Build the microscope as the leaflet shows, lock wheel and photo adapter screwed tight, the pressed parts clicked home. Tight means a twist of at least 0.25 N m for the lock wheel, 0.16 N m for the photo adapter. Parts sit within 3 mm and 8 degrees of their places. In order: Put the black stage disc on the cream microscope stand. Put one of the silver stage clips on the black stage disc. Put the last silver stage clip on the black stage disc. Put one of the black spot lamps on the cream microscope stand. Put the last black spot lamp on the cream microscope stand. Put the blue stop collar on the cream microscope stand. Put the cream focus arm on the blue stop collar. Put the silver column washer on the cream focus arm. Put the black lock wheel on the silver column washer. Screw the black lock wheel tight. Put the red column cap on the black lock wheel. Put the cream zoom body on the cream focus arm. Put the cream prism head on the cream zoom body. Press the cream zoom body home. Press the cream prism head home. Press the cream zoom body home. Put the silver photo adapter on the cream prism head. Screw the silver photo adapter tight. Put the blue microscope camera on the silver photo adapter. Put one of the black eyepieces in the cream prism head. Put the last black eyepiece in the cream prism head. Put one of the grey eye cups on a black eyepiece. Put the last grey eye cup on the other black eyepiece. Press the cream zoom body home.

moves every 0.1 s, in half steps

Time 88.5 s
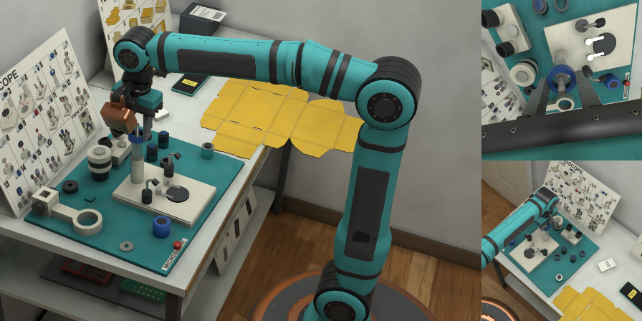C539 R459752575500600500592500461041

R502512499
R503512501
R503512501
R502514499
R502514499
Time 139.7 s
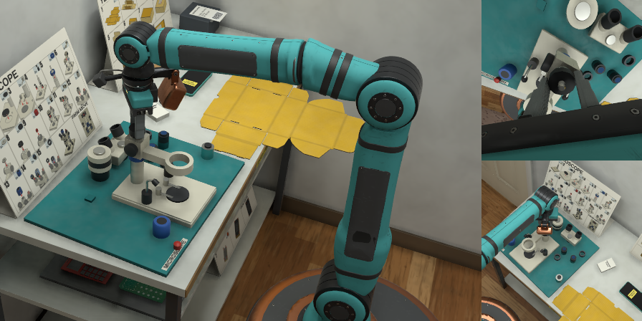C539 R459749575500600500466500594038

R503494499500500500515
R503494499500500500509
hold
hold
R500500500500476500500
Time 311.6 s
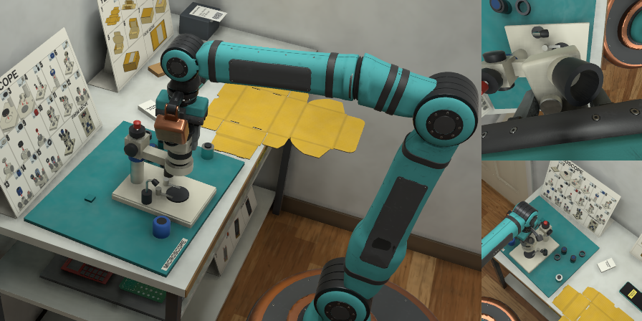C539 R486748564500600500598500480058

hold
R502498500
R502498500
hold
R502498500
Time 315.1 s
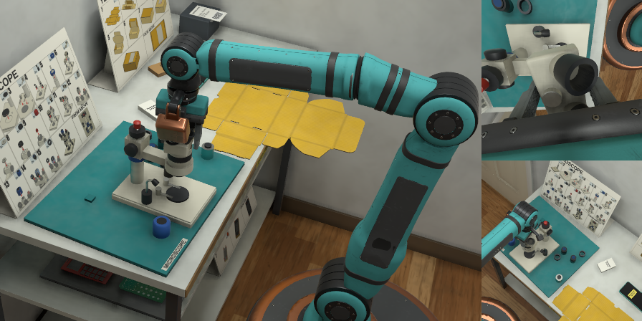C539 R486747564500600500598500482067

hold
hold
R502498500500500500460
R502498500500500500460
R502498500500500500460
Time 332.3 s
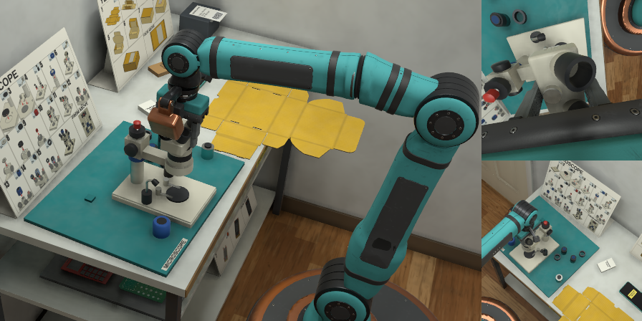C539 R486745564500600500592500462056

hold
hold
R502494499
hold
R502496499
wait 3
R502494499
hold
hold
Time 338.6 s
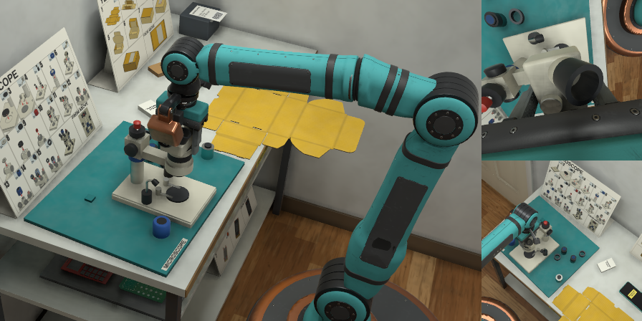C539 R486750564500600500592500462067

hold
hold
hold
R502498499500500500460
R502498499500500500460
R502498499500500500460
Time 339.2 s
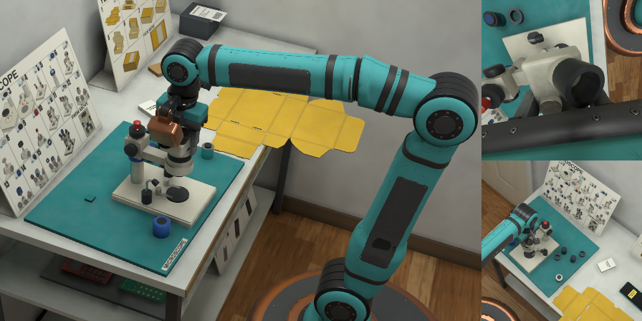C539 R486750564500600500592500462057

R502498499500500500490
R502498499500500500490
R502498499500500500490
hold
hold
hold
hold
hold
hold
R502496499
hold
R502494499
hold
hold
R502492499
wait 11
R503492501
hold
hold
hold
hold
hold
hold
R502486499
R502482499
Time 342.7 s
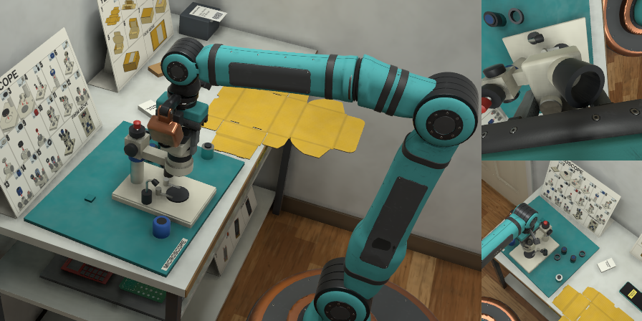C539 R486750564500600500592500462057

R502478499
R502478499
hold
hold
R502488499
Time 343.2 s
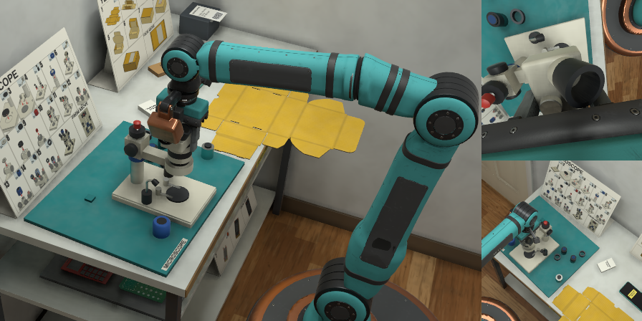C539 R486748564500600500592500462057

R502492499
R502496499
R502500499
R502500499
R502500499
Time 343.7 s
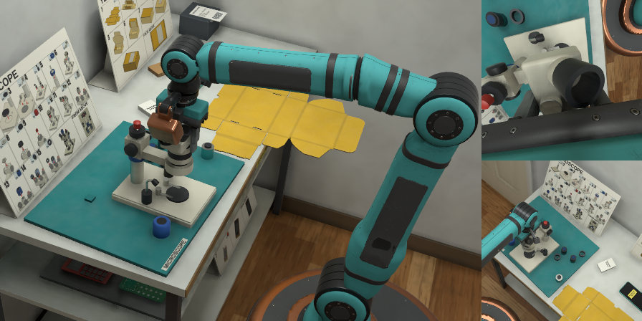C539 R486749564500600500592500462057

hold
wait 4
R502494499
R502496499
R502498499
hold
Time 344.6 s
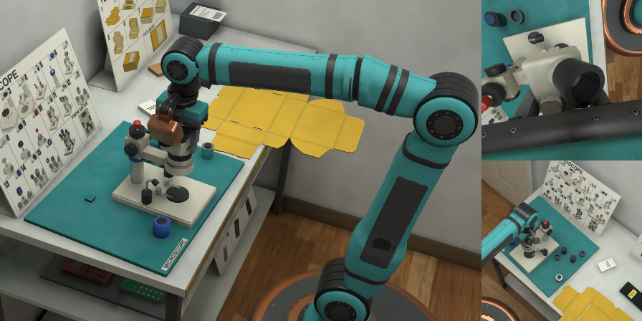C539 R486750564500600500592500462057

R502496499
R502496499
R502496499
R502496499
R502496499
hold
R502498499
hold
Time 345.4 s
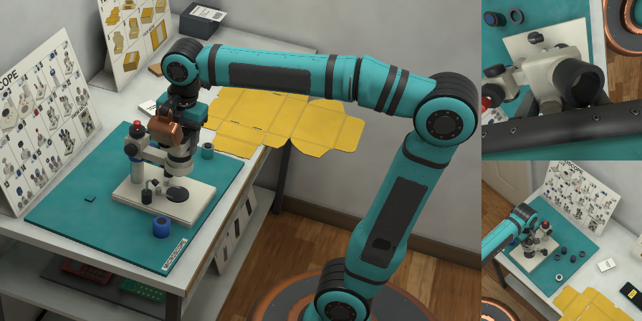C539 R486750564500600500592500462057

R502500499
hold
hold
R502502499
hold
R502502499
R502504499
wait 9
R502502499
R502500499
R502504499500500500514
R502504499500500500510
hold
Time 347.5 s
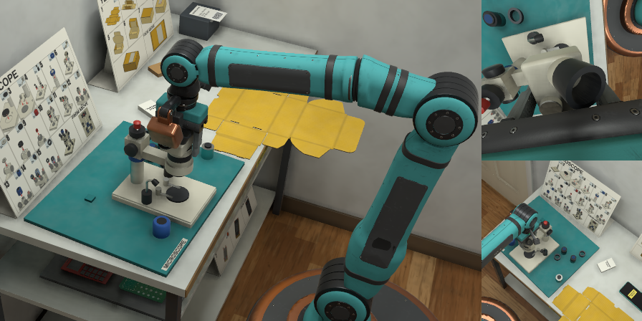C539 R486751564500600500592500462068

hold
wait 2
R502488499
R502474499
R502452499
R502434499
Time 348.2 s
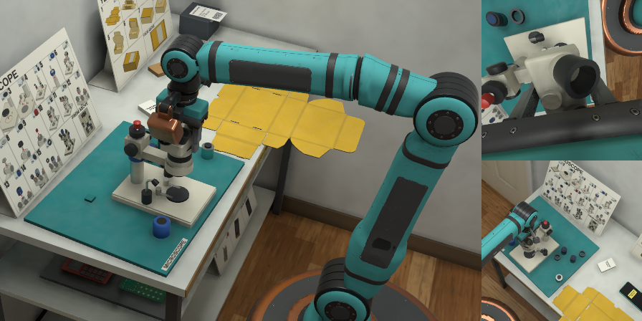C539 R486747564500600500592500462067

R503414501
R503400503
R506394510500498500500
R512402523500494500500
R524432553500488500500
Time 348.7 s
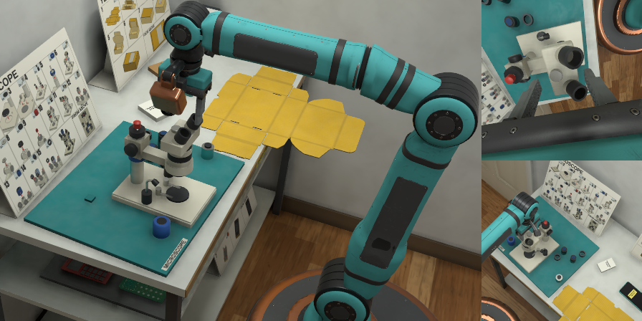C539 R487728566500600500593500464067

R534464579500484500500
R542488600500480500500
R544498606500480500463
R543506608502478499500
R544512608502478499500
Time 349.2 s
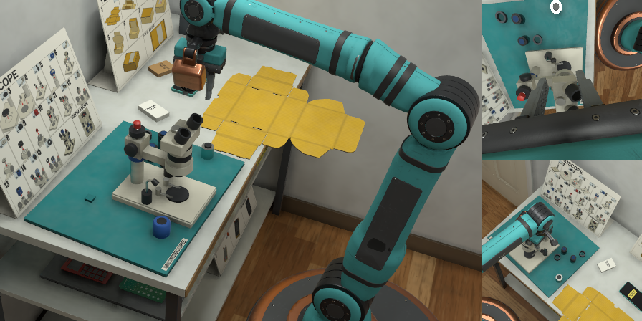C539 R494725586499600499597501477033

R543528605502476500500
R540542600502474500500
R535564587502474500500
R529580574502474500500
R523594558502476500500
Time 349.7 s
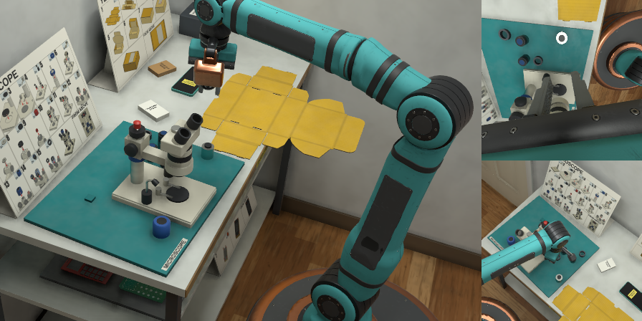C539 R501737605499600499600501494030

R517604543502476498500
R511610530502478498500
R506612520500480500500
R504614512500482500500
R503612510500482500500
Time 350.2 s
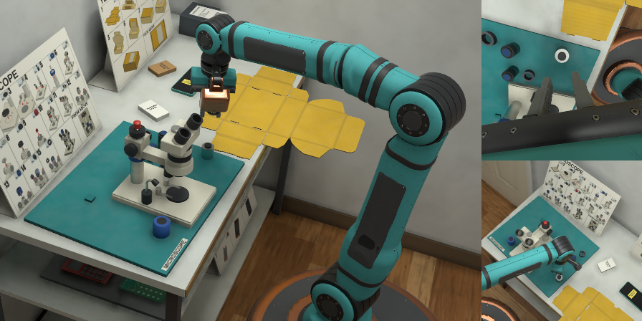C539 R502759610500600499600500509030

R503608508500484500500
R503600506502486500500
R504588502
R504576501
R502558498500498500500
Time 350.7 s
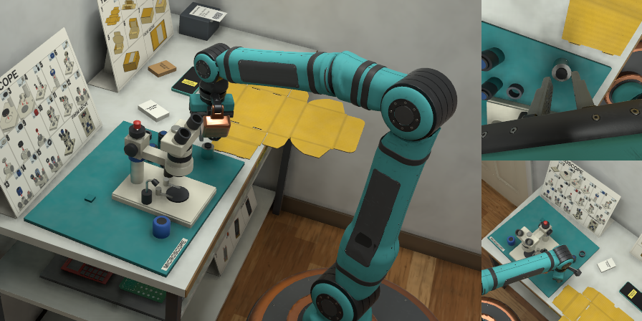C539 R503779612500600500599500517030

R502542498
R500524498
hold
R500502498
hold
R502498498
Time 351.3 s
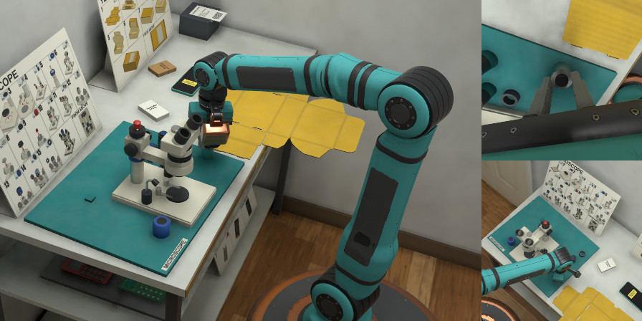C539 R503783611500600500599500517030

hold
hold
hold
R500496498
hold
R500496498500500500470
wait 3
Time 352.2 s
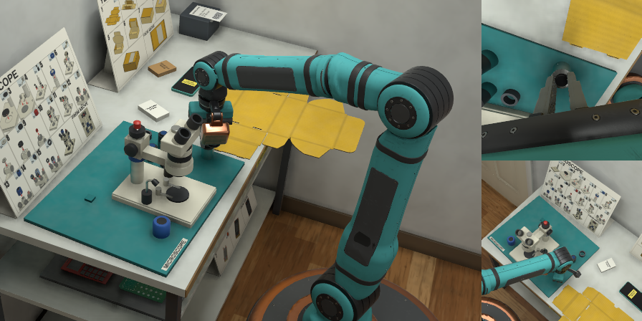C539 R503783611500600500599500517019

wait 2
R502486498
R502472498
R502450498500498502500
R500432498
R501412496500496500500
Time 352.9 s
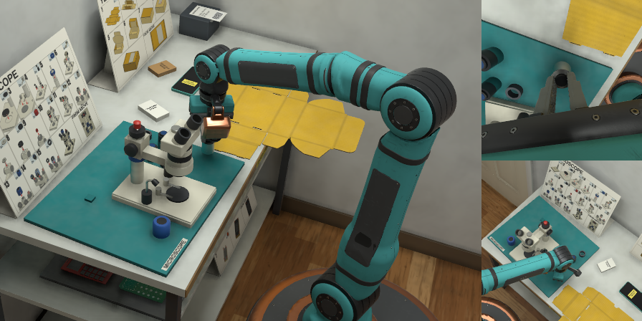C539 R503777611500600499598500518019

R499396496500494500500
R497386491500490500500
R494380489500490500500
R491380484500488500500
R490382479500486500500
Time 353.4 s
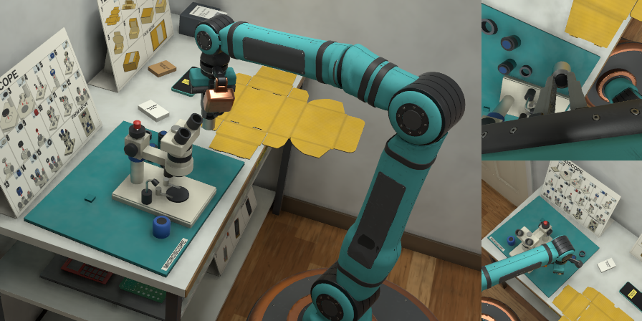C539 R502755610500600499597500523019

R490384475500484500500
R489386472500484500500
R487386471500484500500
R487388469500482500500
R482392458500480500500
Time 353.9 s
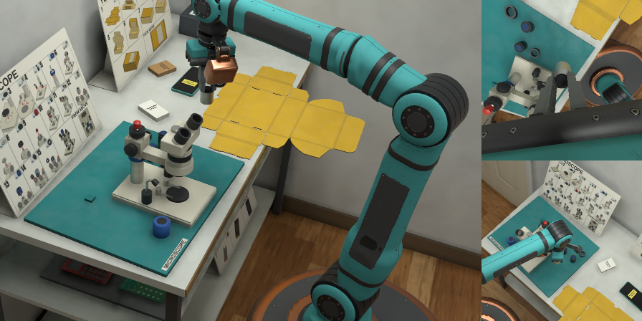C539 R499732605500600500594500534019

R475402444500474500500
R469418427500470500500
R464436412500466500500
R463458399500464500500
R461476394499462502500
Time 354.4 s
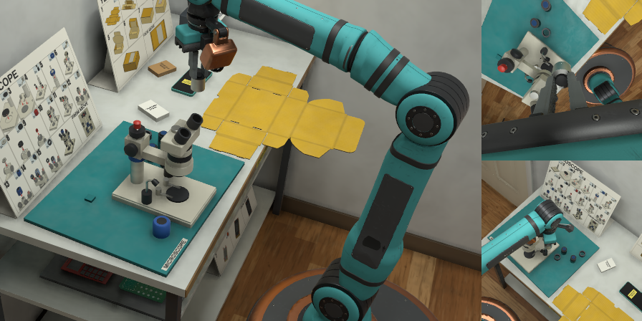C539 R493716590500600500585499553019

R460492390499462502500
R459500391499462502500
R462510399497464500500
R467522410497468500500
R478538440497478500500
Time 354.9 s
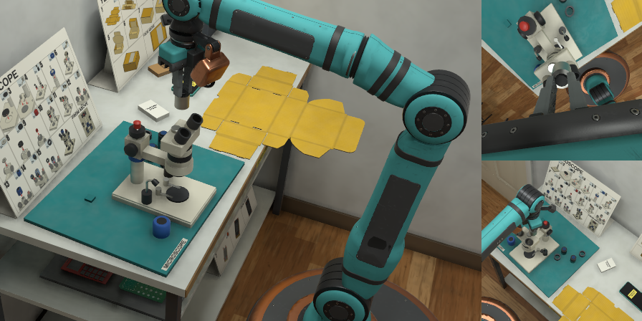C539 R484716570500600500569500573019

R490550466
R498550486
R500542494
R502526499
hold
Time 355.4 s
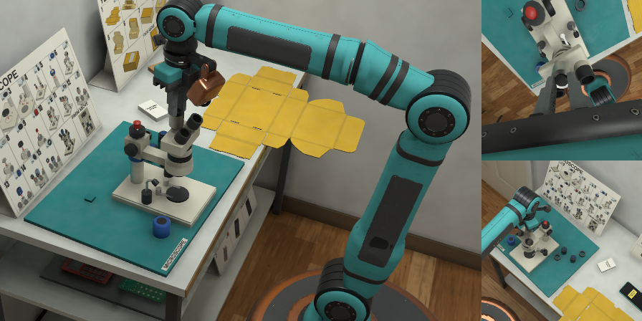C539 R483726565500600499565500576019

hold
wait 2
R502498499
R502500499
hold
R504502499
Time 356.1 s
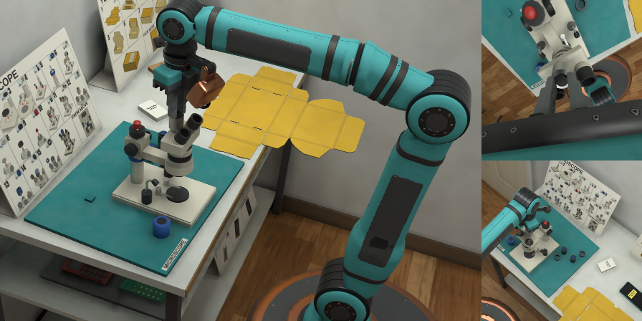C539 R483727565500600499565500576019

hold
hold
R502500499
hold
R502500499
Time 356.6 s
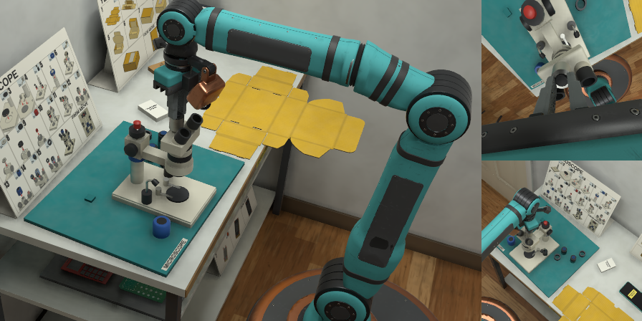C539 R483727565500600499565500576019

R503500500
R503500500
R503502500
hold
R502502499
hold
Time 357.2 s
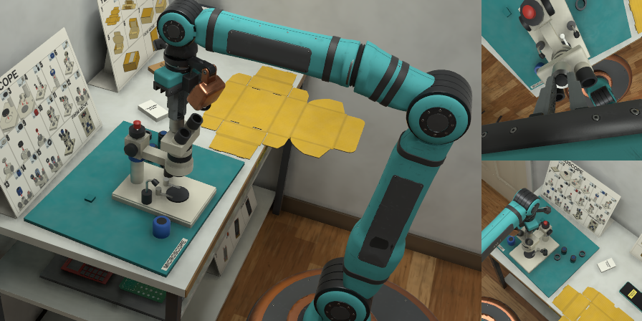C539 R483728565500600499565500576019

R502500499
R502500499
hold
R502500499
R502500499
R502502499
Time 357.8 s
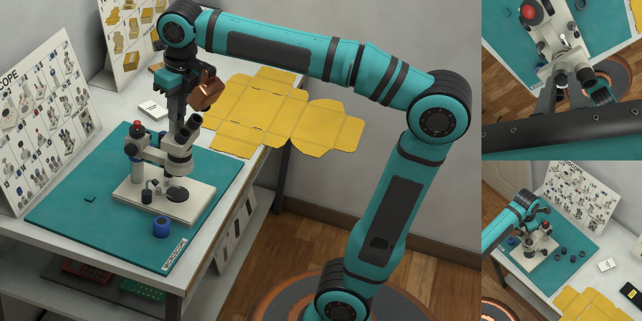C539 R483729565500600499565500576019

hold
R502498499
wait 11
R502498499500512500500
R502498499500528500500
R502498499500554500500
R501500499500576500500
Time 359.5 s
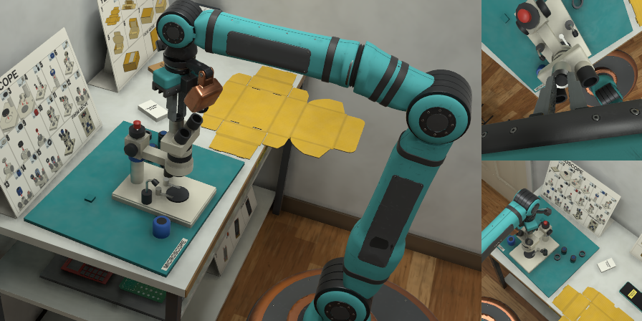C539 R483729565500600499574500567019

R503500500500590500500
R503500500500596500500
R503500499500598500500
R503500499500600500500
R502500498500600500500
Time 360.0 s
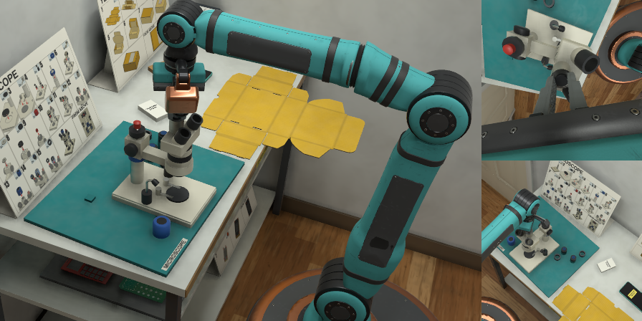C539 R483729565500600499600500507019

R502500498500600500500
R502498500500600500500
R502500500500600500500
R502500499500600500500
R504500498500600500500
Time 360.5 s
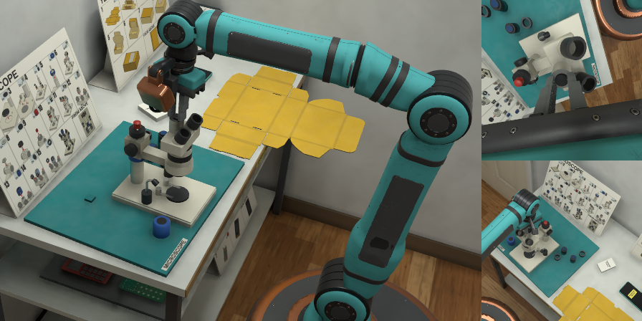C539 R483729565499600500581500441019

R503498498500600500500
R503498500500600500500
R503500500500600500500
R503500499500600500500
R503498499500600500500
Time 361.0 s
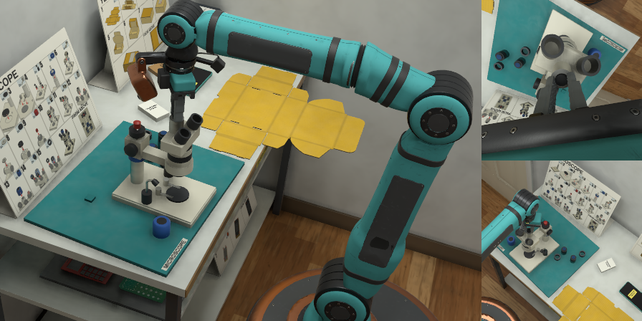C539 R483729565499600500523500403019

R502500499500600500500
R502500498500600500500
R504498498500600500500
R504498499500600498500
R504500499499600498500
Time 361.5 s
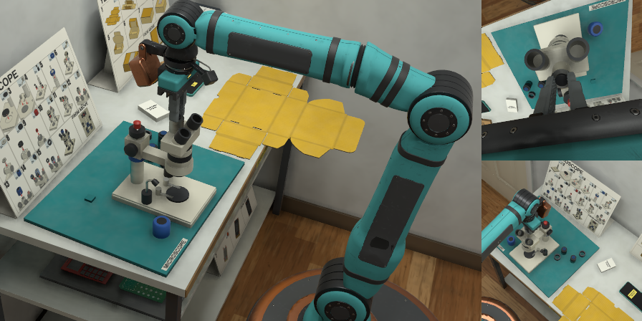C539 R483729565499600501454500411019

R502500499499600498500
R503500498500600500500
R503498497500600500500
R504498498500600500500
R503500499500600500500
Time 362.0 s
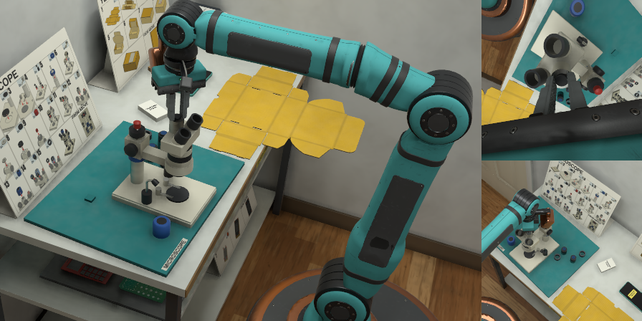C539 R483729565500600500407500463019

R503500499500600500500
R502500499500600500500
R502500498500598500500
R502498498500598500500
R502498498500600500500
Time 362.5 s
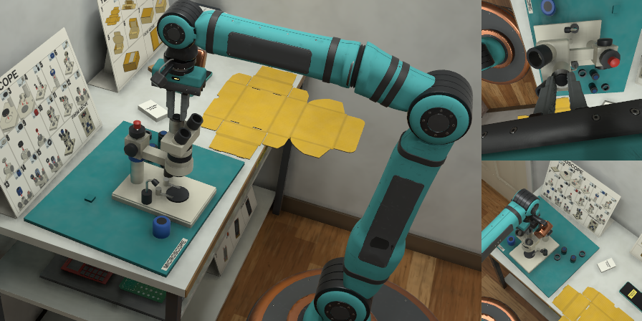C539 R483729565500600500405500531019

R502500499499600498500
R502500499499600498500
R502500499500600500500
R501498499500588500500
R501498498500572500500
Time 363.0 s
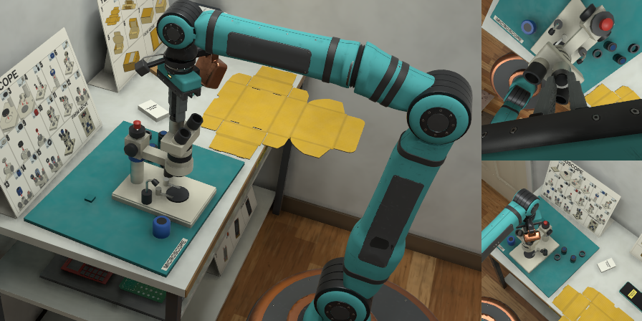C539 R483729565500600500447500585019

R501500498500548500500
hold
hold
hold
hold
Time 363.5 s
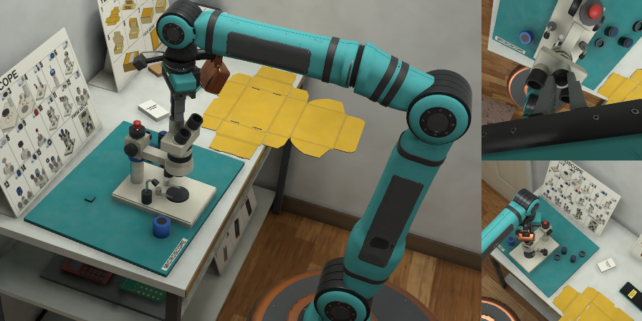C539 R483729565501600500466500594019

R503498499
R503498499500500500514
R503498499500500500507
R503496499500494500500
R503496499500456500500
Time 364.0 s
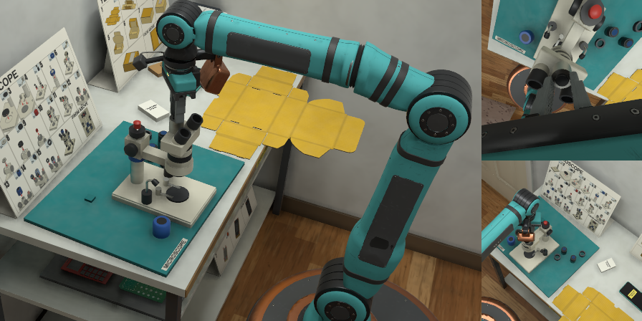C539 R483729565501600500465500593026

R502498501500412500500
R502498501500378500500
R502498501500364500500
R503498500500358500500
R502498499500358500500
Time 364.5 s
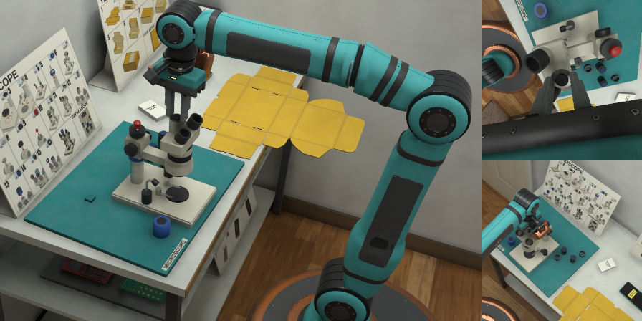C539 R483729565501600500406501535026

R502498499500356500500
R502498499500358500500
R502498500500358500500
R502498498500358502500
R503498499499356502500
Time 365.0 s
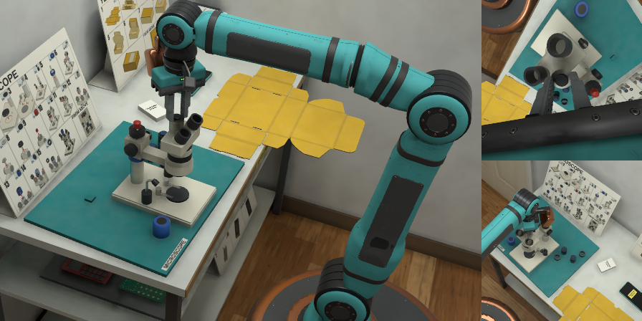C539 R483729565500600501420501439026

R503498499499356502500
R503498500500358500500
R502498499500358500500
R502496499500358500500
R502496500500358500500
